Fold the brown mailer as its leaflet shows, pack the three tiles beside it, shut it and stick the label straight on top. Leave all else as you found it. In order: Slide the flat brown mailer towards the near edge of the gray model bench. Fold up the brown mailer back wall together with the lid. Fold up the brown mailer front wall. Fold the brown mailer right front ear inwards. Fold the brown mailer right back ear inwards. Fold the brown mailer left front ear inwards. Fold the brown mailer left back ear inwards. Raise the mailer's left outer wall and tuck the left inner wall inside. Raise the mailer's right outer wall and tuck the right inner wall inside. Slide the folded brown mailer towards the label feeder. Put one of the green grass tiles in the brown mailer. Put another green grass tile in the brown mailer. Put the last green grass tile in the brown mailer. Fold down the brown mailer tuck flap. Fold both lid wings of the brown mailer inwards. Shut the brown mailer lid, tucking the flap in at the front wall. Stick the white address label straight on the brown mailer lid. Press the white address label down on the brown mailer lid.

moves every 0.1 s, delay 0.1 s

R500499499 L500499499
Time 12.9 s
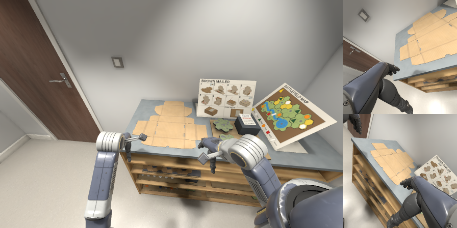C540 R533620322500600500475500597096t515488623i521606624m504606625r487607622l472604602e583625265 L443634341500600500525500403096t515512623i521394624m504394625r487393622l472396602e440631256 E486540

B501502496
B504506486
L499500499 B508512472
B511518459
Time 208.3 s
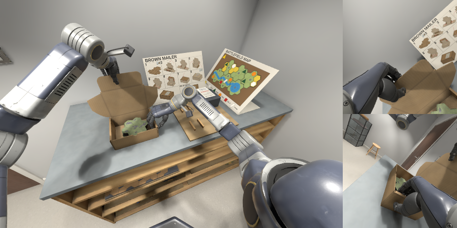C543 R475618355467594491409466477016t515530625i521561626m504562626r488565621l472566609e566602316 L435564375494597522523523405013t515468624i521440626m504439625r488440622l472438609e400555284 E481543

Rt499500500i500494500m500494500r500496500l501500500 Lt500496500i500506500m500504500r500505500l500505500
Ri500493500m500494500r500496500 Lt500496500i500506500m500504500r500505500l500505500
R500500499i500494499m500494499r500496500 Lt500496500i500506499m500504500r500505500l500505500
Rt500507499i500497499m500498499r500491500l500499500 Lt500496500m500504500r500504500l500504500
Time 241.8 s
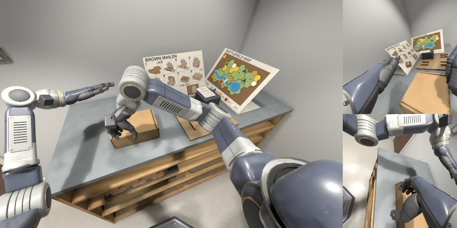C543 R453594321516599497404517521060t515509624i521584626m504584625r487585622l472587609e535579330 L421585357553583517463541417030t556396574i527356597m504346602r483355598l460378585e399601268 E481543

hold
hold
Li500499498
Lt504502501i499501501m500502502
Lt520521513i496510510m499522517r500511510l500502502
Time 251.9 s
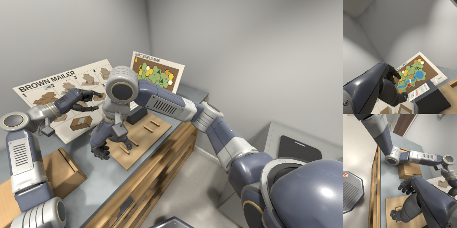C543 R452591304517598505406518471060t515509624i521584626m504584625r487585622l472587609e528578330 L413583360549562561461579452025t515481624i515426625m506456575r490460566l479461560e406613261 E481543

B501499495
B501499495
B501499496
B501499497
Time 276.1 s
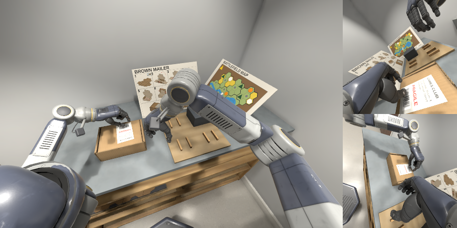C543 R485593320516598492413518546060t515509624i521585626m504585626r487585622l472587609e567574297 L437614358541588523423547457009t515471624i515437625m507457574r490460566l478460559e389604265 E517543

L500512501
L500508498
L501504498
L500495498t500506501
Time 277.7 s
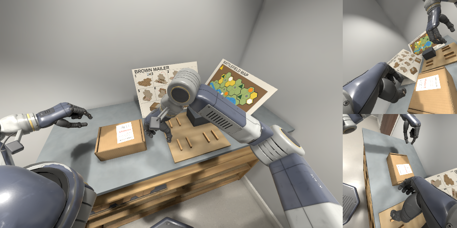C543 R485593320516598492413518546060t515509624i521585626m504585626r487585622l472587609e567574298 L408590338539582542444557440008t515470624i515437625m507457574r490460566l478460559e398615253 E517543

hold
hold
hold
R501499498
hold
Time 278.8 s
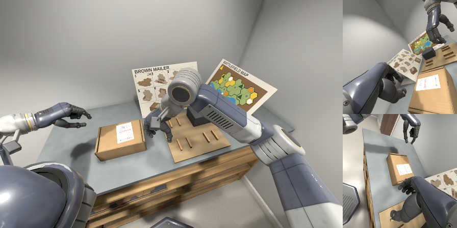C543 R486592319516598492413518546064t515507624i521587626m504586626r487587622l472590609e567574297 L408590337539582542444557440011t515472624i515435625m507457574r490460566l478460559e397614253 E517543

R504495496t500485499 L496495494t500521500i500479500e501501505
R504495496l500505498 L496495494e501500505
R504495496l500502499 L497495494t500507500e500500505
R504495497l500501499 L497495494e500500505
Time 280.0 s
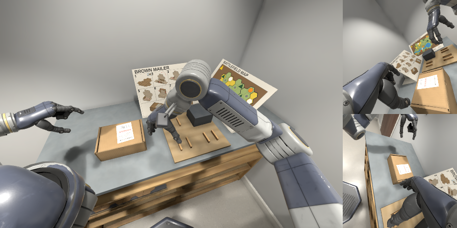C543 R489587316516598492413518546096t515490624i522604625m504604626r487604622l473600605e570571297 L402584331539582542444557440047t515496624i515411625m506457574r490460566l478460559e398615259 E517543

R501499499
hold
hold
hold
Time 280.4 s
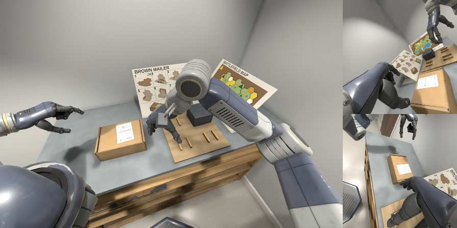C543 R489587316516598492413518546096t515490624i522604625m504604626r487604622l473600605e570571297 L402585331539582542444557440047t515496624i515411625m506457574r490460566l478460559e398615260 E517543

hold
hold
hold
hold
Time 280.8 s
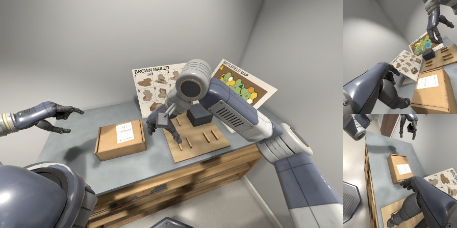C543 R489587316516598492413518546096t515490624i522604625m504604626r487604622l473600605e570571297 L402585331539582542444557440047t515496624i515411625m506457574r490460566l478460559e398615260 E517543

done
